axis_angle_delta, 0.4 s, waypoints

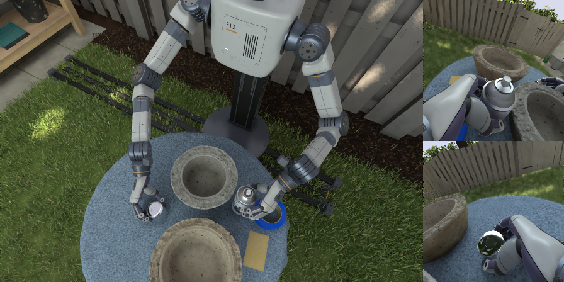R 742 -13 41, 17 77 -61, 98 -22 0, 53, tips 14 11 124, 21 78 126, 4 81 126, -12 78 122, -28 74 109. L 570 245 103, 24 -76 -60, -95 -30 0, 57, tips 15 -10 124, 21 -81 125, 4 -83 126, -12 -82 122, -28 -78 109. Base. Camera 823 250 898, -44 -23 -87, -48 88 1

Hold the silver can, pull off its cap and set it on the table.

right position: 0.0 0.0 -0.1; rotation: -0.89 0.42 -0.18 0.1; gripper: 7.6; thumb: 0.0 -1.4 -0.1; index: 0.0 1.7 -0.1; middle: 0.0 1.6 -0.1; ring: 0.0 1.5 0.0; little: 0.0 1.8 -0.1
left position: 0.0 0.0 0.0; rotation: 0.21 -0.89 0.41 0.1; gripper: 4.2; thumb: 0.0 -4.5 -1.2; index: -0.1 2.1 -0.4; middle: 0.1 2.1 -0.5; ring: 0.0 0.6 0.0; little: 0.0 0.0 0.0
base: 0.0 0.0 0.0
